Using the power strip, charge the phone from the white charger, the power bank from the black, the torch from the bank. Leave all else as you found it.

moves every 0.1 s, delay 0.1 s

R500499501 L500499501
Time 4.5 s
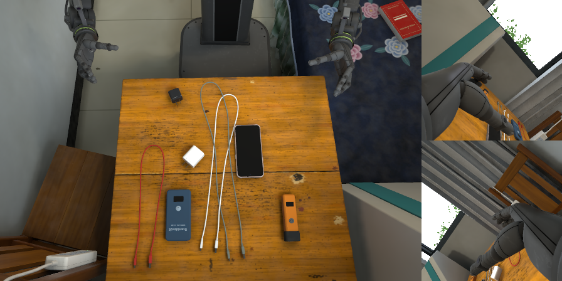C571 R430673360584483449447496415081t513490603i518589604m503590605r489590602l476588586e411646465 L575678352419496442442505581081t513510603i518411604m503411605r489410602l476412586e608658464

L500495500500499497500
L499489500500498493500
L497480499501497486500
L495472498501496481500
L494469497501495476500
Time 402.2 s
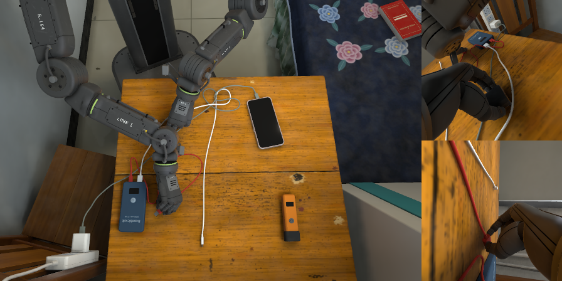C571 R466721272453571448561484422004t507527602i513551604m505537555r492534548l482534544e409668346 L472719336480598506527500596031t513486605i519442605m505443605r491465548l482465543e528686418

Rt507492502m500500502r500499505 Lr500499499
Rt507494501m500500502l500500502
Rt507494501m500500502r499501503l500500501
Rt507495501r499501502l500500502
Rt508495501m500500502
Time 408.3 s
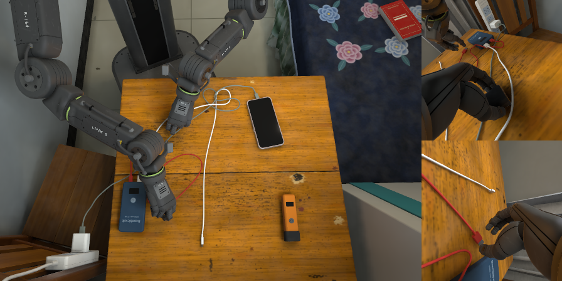C571 R465714272468591472564499423027t513520604i520559606m505559605r492534555l482533550e401662342 L472719336480598506527500596031t513486605i519442605m505443605r491464547l482465543e528686418

R499505500502499483500
R499505500502499482500
R499508501502499486500
R499513501501499490500
R499513501501500494500
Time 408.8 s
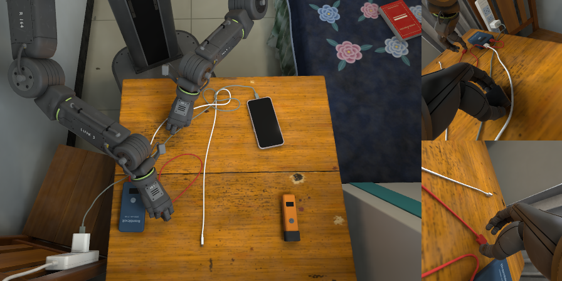C571 R466717272489596474563487424027t513520604i520559606m505559605r492534555l482533550e395665344 L472719336480598506527500596031t513486605i519442605m505443605r491464547l482465543e528686419

R499509501500500497500
hold
hold
hold
R500495500500500502500
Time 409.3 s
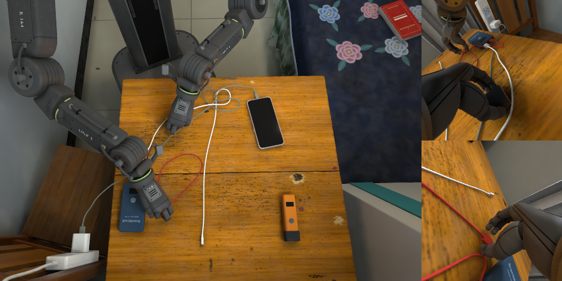C571 R466720272494597475563484424026t512520604i520559606m505559605r492534555l482533550e395666345 L472719336480598506527500596031t513486605i519442605m505443605r491464547l482465543e528686418

R500489500499501504500
R500487499498502509500
R499489499497503514500
R500492499497503518500
R500495498497503519500
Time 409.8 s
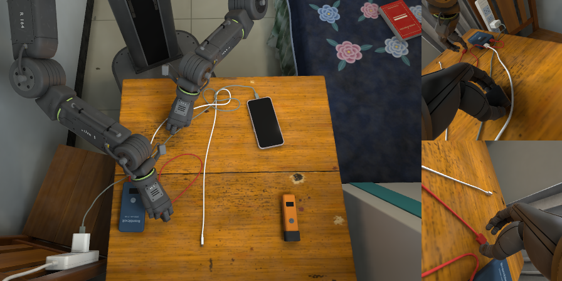C571 R465717271483595474563490423027t513519604i520559606m505559605r492534555l482533550e396665344 L472719336480598506527500596031t513486605i519442605m505443605r491464547l482465543e528686418

R500497499498503516500
R500498499498502513500
hold
R500498501
hold
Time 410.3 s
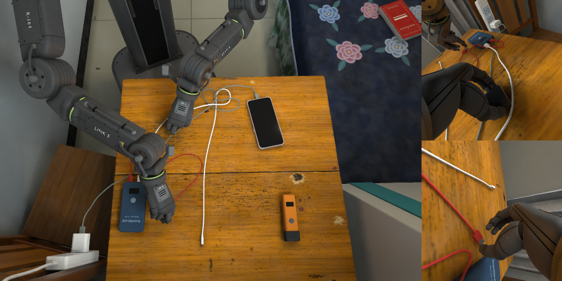C571 R464716270465590472561499421027t513519604i520559606m505559605r492534555l482533550e403663342 L472719336480598506527500596031t513486605i519442605m505443605r491464547l482465543e528686418

Li500510498
hold
hold
Rt500499500i500501500m500499500
Rt500493501i499509501m500492495
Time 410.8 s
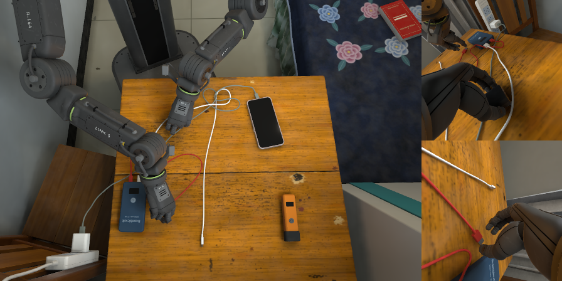C571 R464716271464589472561500421027t513519604i520559606m505559605r492534555l482533550e404663342 L472719336480598506527500596031t513486605i521442606m506442605r491464547l482465543e528686419

Rt500482501i497519501m499481481
Rt500478500i496525499m500479466
Rt500478498i496517498m501487466
Ri496511497m501496480
Rt500492498i497505498m500499493
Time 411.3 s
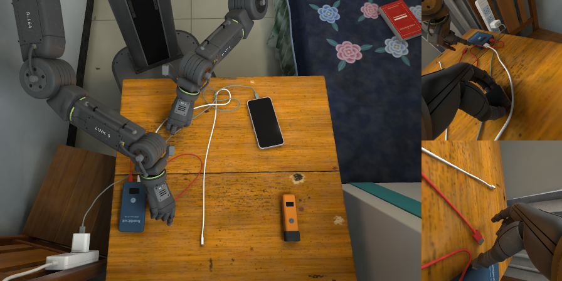C571 R464716271464589472561500421054t513494605i515585605m505536568r492534555l482533550e404663342 L472719336480598506527500596031t513486605i521442606m506442605r491464547l482465543e528686419

Rm500501496 Lt503478495i498510497m499512496
Rm500501497
Rt500508501i499490499
Rt500512497i499484492
Rt500515490i500484487
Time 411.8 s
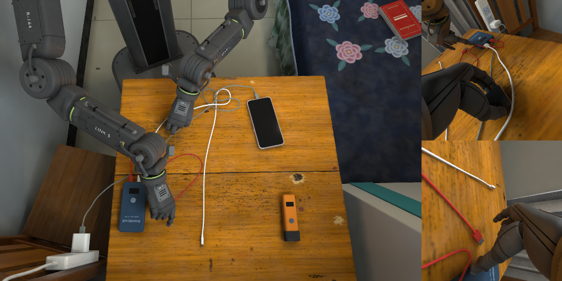C571 R464716271464589472561500421057t513491604i513586604m505537563r492534555l482533550e404663342 L472719336480598506527500596031t514486605i520442605m505443605r491464547l482465543e528686418

Rt500512487i501489489
Rt500510490i501490495
Rt501511495i501491499
Rt501510498i501495500
Rt500502499i500497499
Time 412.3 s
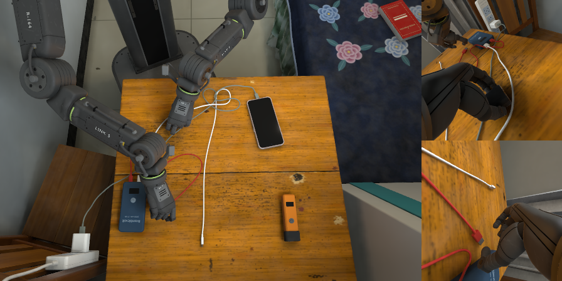C571 R464716271464589472561500421023t513514591i514562592m505537563r492534555l482533550e404663342 L472719336480598506527500596031t514486605i520442605m505443605r491464547l482465543e528686418

Rt500502499i501494498m500500498r500500499l500500499
Ri500499500m500499500r499500500l501500500 Lt500477494m500510496
Rt501502500m500500501
Rt500502500i500498500m500500501
Ri500501500
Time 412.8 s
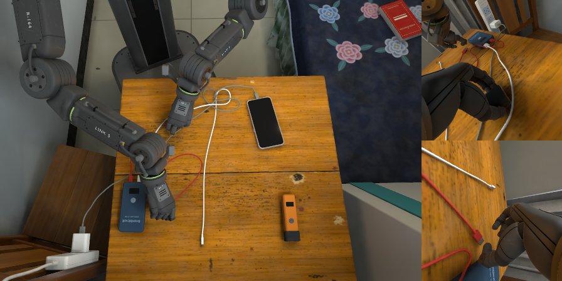C571 R464716271464589472561500421017t514518590i514559591m505536563r491534555l482533550e404663342 L472719336480598506527500596031t513485605i520442605m505443605r491464547l482465543e528686418

Rr501500500
hold
hold
R500509501498499499500t500502500i500498500
R500518501497499498500m500500499
R500523501m500500499
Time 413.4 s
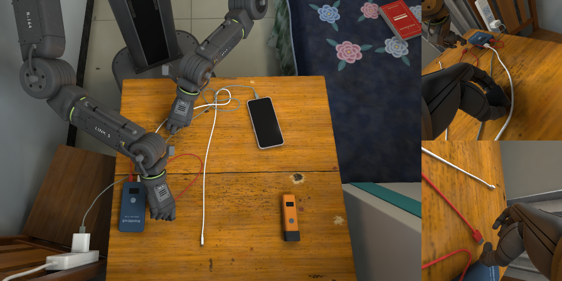C571 R464716270464589472561500421016t514519590i514560591m505537563r492534555l483533550e404663342 L472719336480598506527500596031t513485604i520442605m505442605r491464547l482465543e528686418

R500523501498499499500t500503499i500497499
R500515501t501507498i501493498m500500498r500500498l500500498e505502502
Rt501500500i500499500m500500501r499500500l499500500
Rt500498501i499502501
R499501501t500496502r500500501l500500501
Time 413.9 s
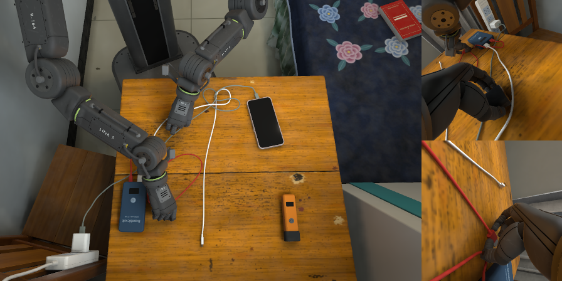C571 R465724270466589469562496422008t514525589i515554590m505536561r492534554l482533549e405665344 L472719336480598506527500596031t513485604i520442605m505442605r491464547l482465543e528686419

hold
Rt501496502i500502501
Rt501502501i500496501
hold
Rt501503501 Lt502478495m499512496
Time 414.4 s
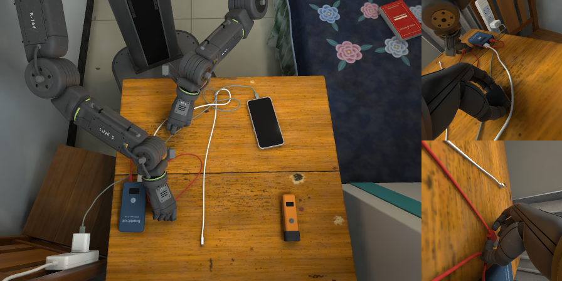C571 R465724270466589469562496422011t514523590i514556591m505536563r492534555l482533550e405665344 L472719336480598506527500596031t513485604i520442605m505442605r491464547l482465543e528686419

Rt501503500i501495500
hold
Rt501502500i501495500
Rt500499500i500499500
Rt501502499i501496499m500500498r500500499l500500499
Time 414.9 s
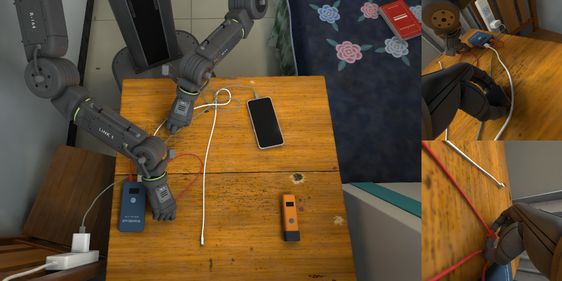C571 R465723270467589469562496422005t514526590i515552591m505536563r492534555l482533550e405665344 L472719336480598506527500596031t513486605i520442605m505443605r491464547l482465543e528686418

Rt501505498i501494497m500500497r500500497l501500498
Rt501506498i501493497
Rm500500497l501500498
Rr500500498l500500498
Rm500500497r500500498l500500498
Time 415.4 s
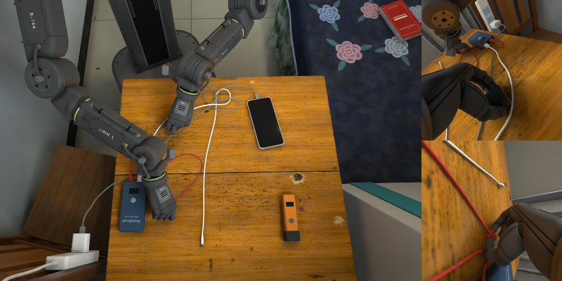C571 R464724270467589469562496422005t514526589i515551591m505537559r492534553l483533548e405665344 L472719336480598506527500596031t513486605i520442605m505443606r491464547l482465543e528686418

Rr500500498l500500498
hold
Rm500500498r500500498l500501498
hold
R500498501
R500495501m500500498r500501498l500501499
R500492501
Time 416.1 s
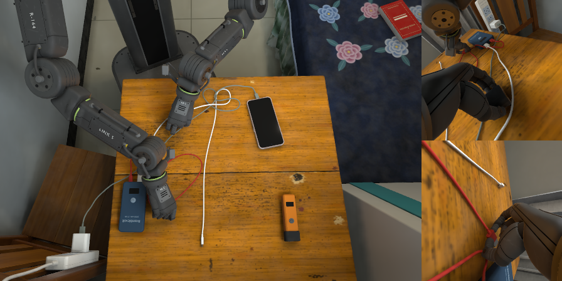C571 R464724270467589469562496422005t514527589i515551591m505537555r492534549l482534544e405665344 L472719336480598506527500596031t513486605i520442605m505443606r491464547l482465543e528686418

R500489502i501494498m500501498l500501499
R501487503t501503499i501496499r499501500
R503485504t500502499i500497499m500501501
R503483504m500500502r500501501l500499501
R504483504m500499503r500500502l500499502 Lt500478494m500511495
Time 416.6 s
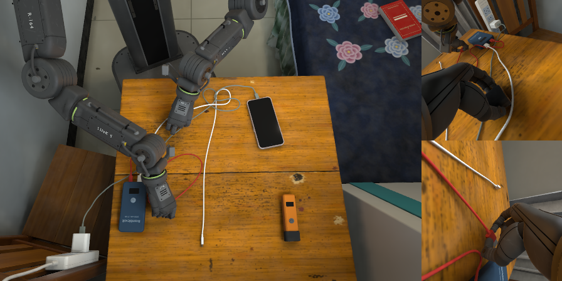C571 R465720271466589469562496422005t515526590i515550591m505538553r491535548l482535543e404664343 L472719336480598506527500596031t513486605i520442605m505443605r491464547l482465543e528686419

R503485504t500503499
R503488504
R502492503
R501495502
hold
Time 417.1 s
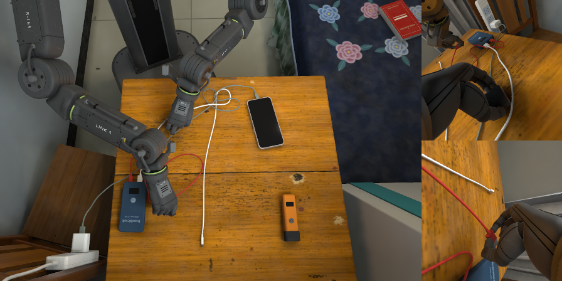C571 R466715272466589469562496422005t514526590i515550591m505537556r492535550l482534545e403663342 L472719336480598506527500596031t512486604i520442605m505443605r491464547l482465543e528686419

hold
hold
R500497512500497500500 L500490502
R499494524500493501500 L499482504500502500500t502478495
R499491539500489502500 L499481511500507500500
R498489550501486503500t501504499i501496499 L498487517500513500500
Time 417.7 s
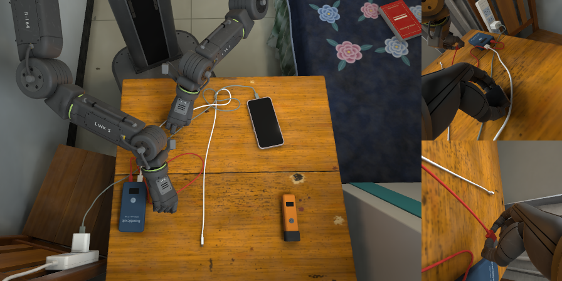C571 R466714275467589468564496424005t514526590i515550591m505537556r492535550l482534545e400663343 L472717337480598506527500596031t512486604i520442605m505443605r491464547l482465543e529686418

R498487559501483503500e465499504 L498493524500518500500
R497486566501481504500t501505498i501495498m500501499r500500499l501500499 L498496527500521501500
R496486569501480504500t501506497m500501498r500501498l500501499 L498498529500522501500
R495487571501479504500i501494497l500501498 L498499530500522500500
R492489568501478504500t500507497m500500498 L497500529500522500500
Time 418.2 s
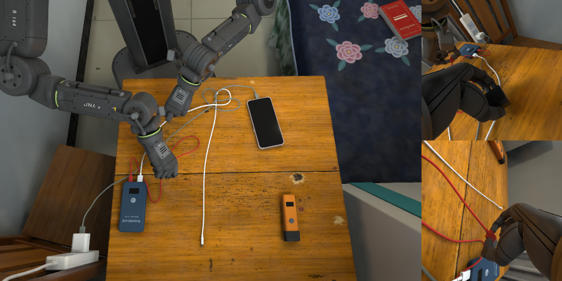C571 R466709294471588462579499438005t515526590i515550592m505537555r492535549l482534545e386663345 L471714344481598509546500589031t512486604i520442605m505443605r491464547l482465543e535684420

R489492564501477505500r500500499 L498501527500520500500
R485496559501477505500t500508497i501493496 L498503522500517500500
R482498554501476505500e469488507 L499507517501513500500
R480500551501476505500e468486507 L499513511501509500500
R479500549502476505500 L500516506
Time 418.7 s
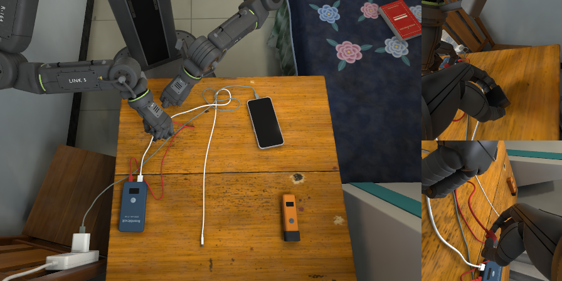C571 R462706321480586453595505468005t514526590i515550592m505537553r492536547l482535543e374662348 L470715355485598514570500572031t512486604i520442605m505443605r491464547l482465543e539682423

R479501549502476505500 L500513503
R479502548502476505500 Lt503478495
R481502547501475504500 Lt502477495i499512497m500512496
R484504545501475504500
R489506543501476504500 L500500501
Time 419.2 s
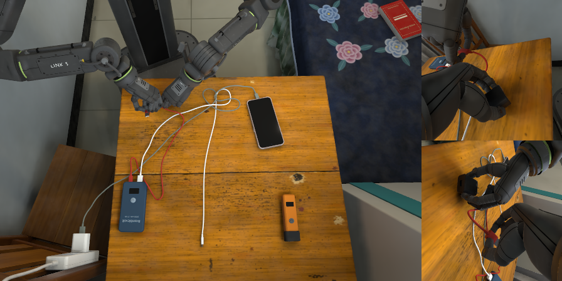C571 R454706340490586449599512501004t514527591i515549591m505537553r492536547l482535543e362656352 L470719357486598515573500569031t513486604i520442605m505443605r491464547l482465543e539682424

R494507540501476505500
R499509536501476505500
R503511534501476505500t502507497i501495499
R506513532501476505500i501495498
R508513532501476504500i501495498
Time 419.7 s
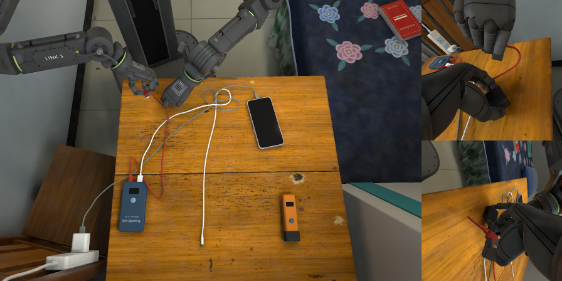C571 R452709355501586449594517530004t514527591i515549591m505537553r492536547l482535543e359655354 L470719357486598515573500569031t512486604i520443605m506443605r491464547l482465543e539682424

R509513531501476504500t501505498i500497499
R509513529501477504500t501504498i500498499m500500501r500500501e518504490
R509514523500480504500m500500502l501500501
R510517517500484503500i501497499r500500502l501499502
R510519508500490502500m500500502
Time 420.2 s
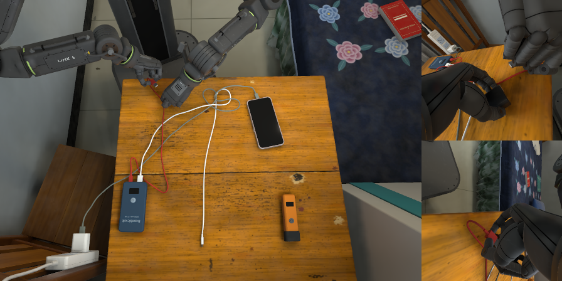C571 R456715367513587452576522561005t515527591i515550592m505537554r492536548l482535543e365657351 L470719357486598515573500569031t512486604i520443605m506443605r491464547l482465543e539682424

R510519500
R507514497r500499501
R504508498501499500500
hold
hold
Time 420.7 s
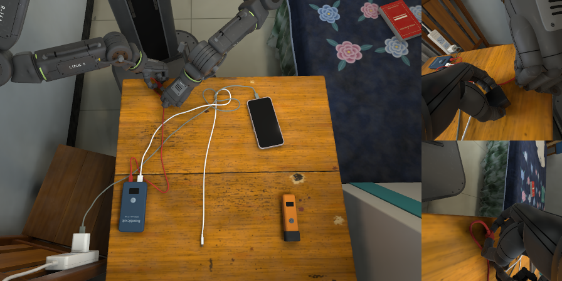C571 R460721369516587453570524568005t515527590i516550592m505537556r492535550l482534545e370660349 L470719357486598515573500569031t512486604i520443605m506443605r491464547l482465543e539682424

R500500500
hold
R500500500499500499500
R501499500497499498500
R501499499496497495500
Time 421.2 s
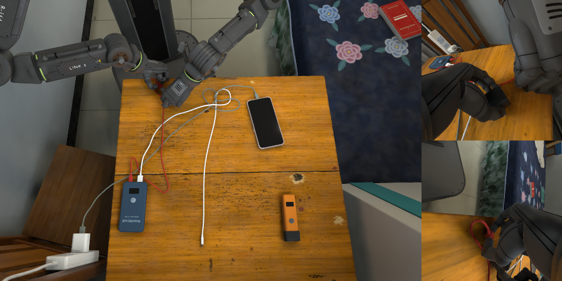C571 R460722368516587454570523568005t515527590i516550592m505537556r492535550l482534545e370660349 L470719357486598515573500569031t512486604i520443605m506443605r491464547l482465543e539682424

R502499498494496493500
R503499497493494491500
R503499497491494490500
R503500497491493490500
R503500497491494490500
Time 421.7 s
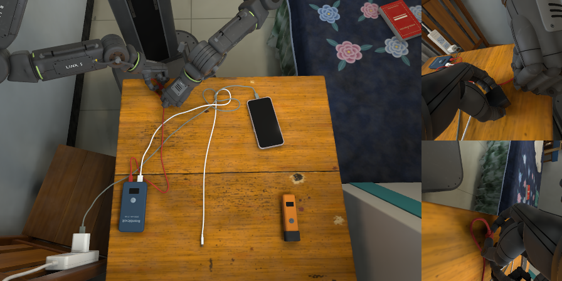C571 R461721367527581448568522570004t515527590i516550592m505537556r492535550l482534545e367660351 L470719357486598515573500569031t512486604i520443605m506443605r491464547l482465543e539682424

R503500497493495491500
R502500498494496493500
R501499499496497495500
R501499500
hold
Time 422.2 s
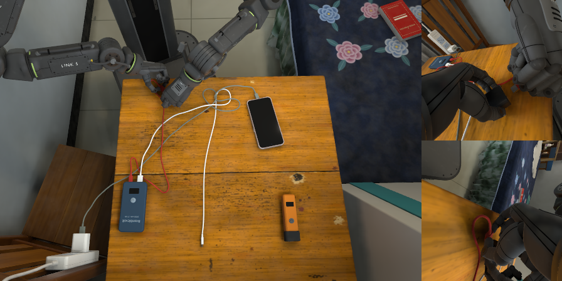C571 R462721366539573443565522572004t515527590i516550592m505537556r492535550l482534545e364660354 L470719357486598515573500569031t512486604i520443605m506443605r491464547l482465543e539682424

hold
hold
R500497500
R500494500
R500491500
R500490501
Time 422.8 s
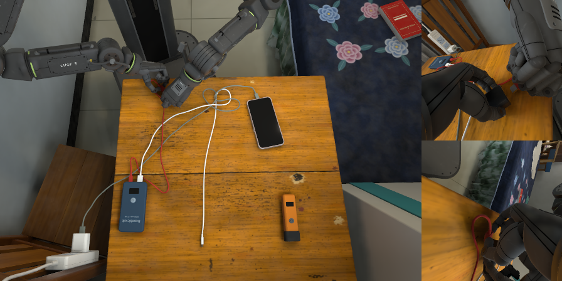C571 R462720365540571443565522573004t515527590i516550592m505537556r492535550l482534545e363660354 L470719357486598515573500569031t512486604i520443605m506443605r491464547l482465543e539682424

R500490501
R500492501
hold
R500497501
hold
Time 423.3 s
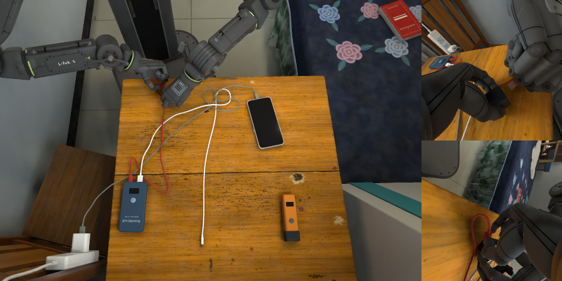C571 R462717365540571443565522573004t515527590i516550592m505537556r492535550l482534545e363659353 L470719357486598515573500569031t512486604i520443605m506443605r491464547l482465543e539682424

hold
Rt500503499i500496498
hold
L499499501501500500500
R500499501t500503499 L499498500503500501500
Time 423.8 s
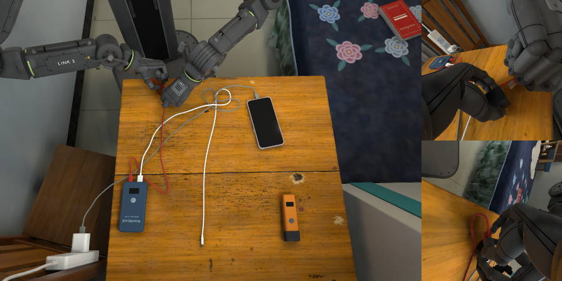C571 R462717365540571443565522573002t515528590i515548591m505537556r492535550l482534545e363658353 L470719357486598515573500569031t512486604i520443605m506443605r491464547l482465543e539682424

R500498501t500503499i501498499r500500499 L498496500506501501500
R500497501t499503501i500497501m500499507r500499505l500499505 L498494499509502502500
R500497500 L497495499511502502500
R500497500t500503501i500497501 L497496499513502502500e496493481
R500497501t500504500r500500502 L497498499514502502500e499489478
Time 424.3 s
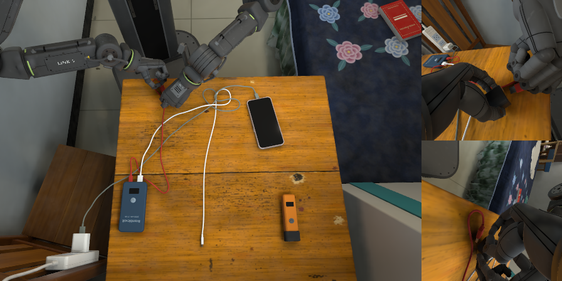C571 R462716365540571443565522573000t515532590i516544591m505536561r492534554l482533549e363658353 L469718357484596524574495567031t512486604i520443605m506443605r491464547l482465543e538681420

Rt500504500 L498499500511502502500
Rt500501499i500497499m500500499r499500500
Rt501502499i501496498m500500498r500500498l500500498
Rm500500497
Rr500500497
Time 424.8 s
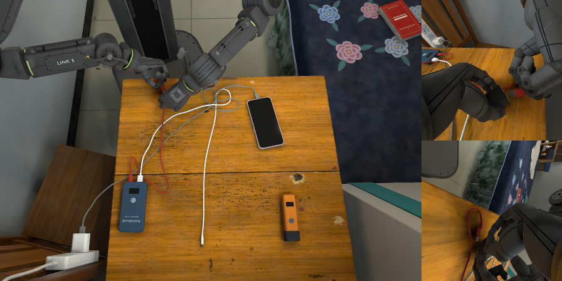C571 R462716365540571443565522573000t514534591i516543592m505536561r491534555l482533549e363658353 L469718357483591537575488565031t512486604i520443605m506443605r491464547l482465543e538679415

Rm500500498l500501498
Rm500500498r500501498
hold
hold
Rt500501500i500500501
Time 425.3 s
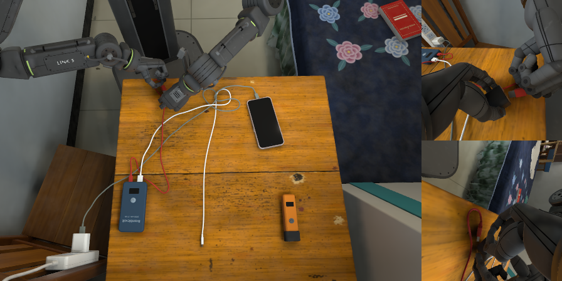C571 R462716365540571443565522573000t515534591i517543592m505536558r492534552l482534547e363658353 L469718357483591537575488565031t512486604i520443605m506443605r491464547l482465543e538679415

Rt500494506i498511509
Rt499477514i496529514m500500502r500500501
Rt497466513i496537510m500500504r500499502l501499502
Rt499467506i499531502m500500504r500499504
Rt499478499i500517498r500499502l500499502
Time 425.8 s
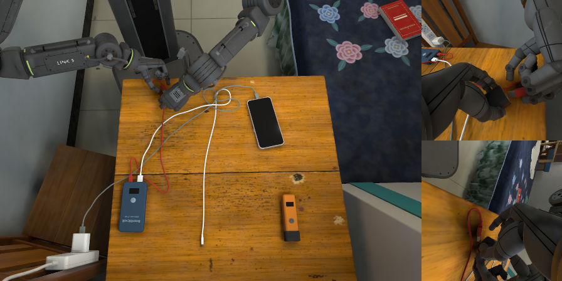C571 R462716365540571443565522573027t514513604i513570606m505536560r492534552l482534547e363658353 L469718357483591537575488565031t512486604i520443605m506443605r491464547l482465543e538679415

Rt500488498i500508499r500500502
Ri500504499l500500501
Rt500497499l500500501
Rt500509501i500492501 L501498500
R500499501499501498500t500515501i500488501 L503495498e504495496
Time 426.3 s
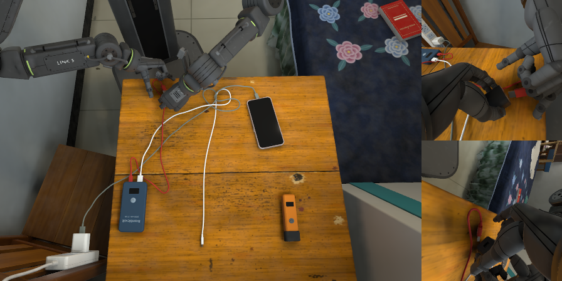C571 R462716365540571443565522573059t513490603i513586605m505536562r492533555l482533549e363658353 L469718357483591537575488565031t512486604i520443605m506443605r491464547l482465543e538679415

R500500502498502497500t500515501i500490500 L504493496t503476494i498512497m499512496e506493495
R499500503497503496500t500512500i500494499 L506491495499499502500
R499500503496504494500t500512500i500494499 L506491495497499505500
R499500503496505493500t500512500i500490500 L505493496495498507500
R500500504496506492500t500511500i500489500 L504496497494497509500
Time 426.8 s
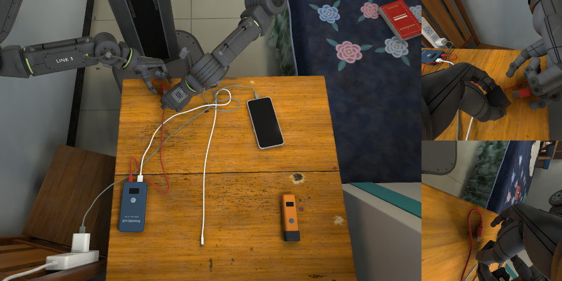C571 R462716366542568440568521570031t513510605i513572606m505536562r492534555l482533550e361660355 L470715355481591536575490565031t513486604i520443606m505443606r491464547l482465543e540677414

R500500504495506492500t500509500i500488500 L503498498494496509500
R499500504495506492500t500501499i500496499 L503499498494496510500
R499500503494507492500t500506498i500492498m500500499r500500499l500500499 L502499498493496510500
R499500503494507491500t499500500i500499500m500501500r499500500l501500500 L502499498493496510500t501476494
R499500504494507491500t500503500i500496500 L502499498493496510500
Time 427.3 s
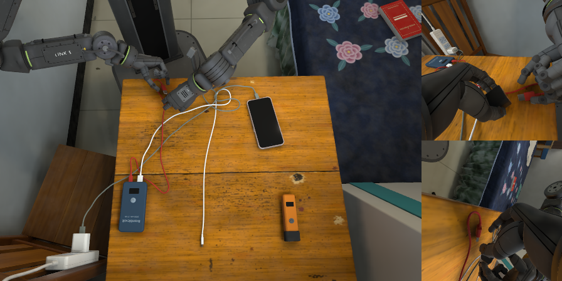C571 R462716366543560432576517563013t513521604i513558605m505536562r492534555l482533550e357665363 L471714353468591527572505569031t513486604i520443606m505443606r491464547l482465543e541679419

R499500504495506491500t501506499i501493499m500500498r500501498l500501499 L502499498493497511500
R499500504495506491500t500500501i500499500m500500501r501500500l500500501 L502499498493497511500
R499500503495506491500t500501500i500499500m500500501l500500501 L503499498493497510500
R499500503494507491500t499497501i499503501r500500501 L503500499493496510500
R499500504494507492500 L502500499493496510500
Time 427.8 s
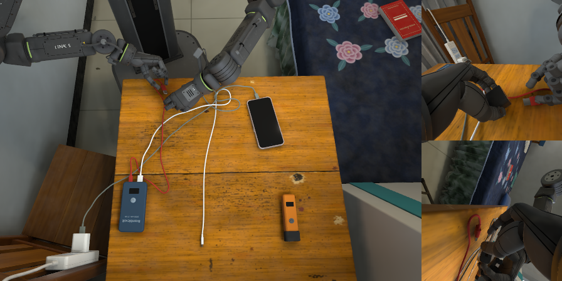C571 R462715367544550425582512556008t513525604i513553605m506537561r492534555l482533550e354670372 L471714352455588518568520571031t513486604i520443606m505443606r491464547l482465543e541682425

R499501504495506492500 L502500498493496510500
R500501504495506492500 L502499498494496510500
R500500503495506492500 L502499498494497510500
R500500503495506492500 L501499499494497510500
R499500503496505493500 L501500499494497508500
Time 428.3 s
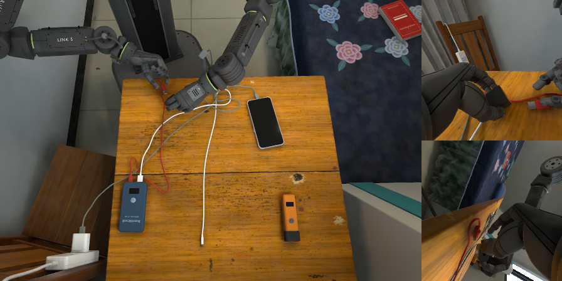C571 R461715368541539418588505547011t512523605i513555605m506537562r492534555l482533550e353674381 L472714350442581507559537571031t513486604i520443606m505443606r491464547l482465543e540685431

R499500503496504494500 L501500499495497507500
R499500502497503496500 L501500499496498505500
R500500502498502497500 L501500500498498504500
hold
hold
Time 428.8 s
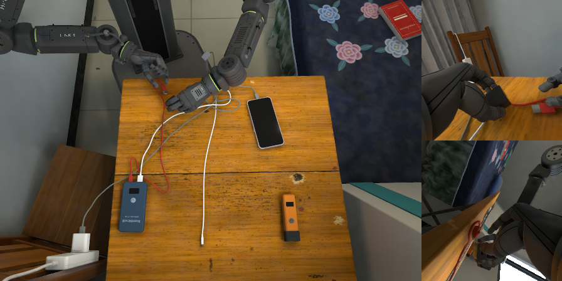C571 R461715369540532414591501542011t512523605i513555605m506537562r492534555l482533550e353676387 L472713349434575500553547571031t513486604i520443606m505443606r491464547l482465543e537687434

hold
hold
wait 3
L500499501t500476494
hold
hold
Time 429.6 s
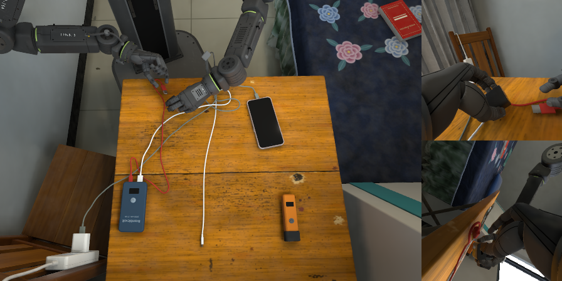C571 R461715369539531414591500542011t512523605i513555605m506537562r492534555l482533550e353677387 L472714350433574499552547571031t512486604i520443606m505443606r491464547l482465543e537687435

Re499501507
Re497504523
Re496507539 Lt503476495m499513495
R500499501e497508550
Re500508555
